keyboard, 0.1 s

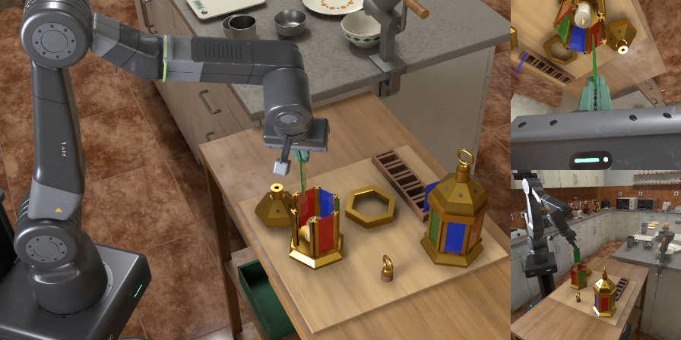R 19 901 1033, 10 90 42, -98 1 21, 2. Base. Camera 1976, -5 67 74, 100 8 0

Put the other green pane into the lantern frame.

> a3 f6 s1 q1 x2
